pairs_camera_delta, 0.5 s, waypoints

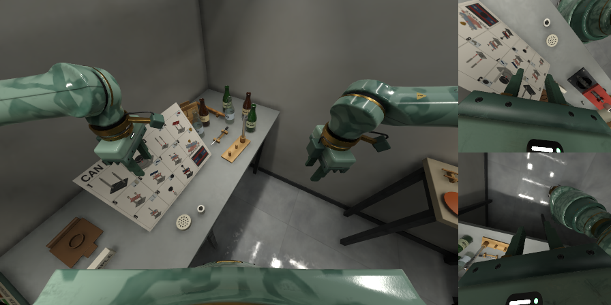R 237 50 444, 0 63 78, -1 78 -63, 39. L -232 30 422, 1 63 78, -2 78 -63, 44. Base. Head 0 52. Camera 1428, 0 -62 -78

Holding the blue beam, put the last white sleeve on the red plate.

R: position x=+0 y=+0 z=+0 | L: position x=-54 y=-31 z=-8 rotation rx=+0.0 ry=-7.2 rz=-9.2 grip=+6 | base forward=+0 left=+0 turn_left=+0.0
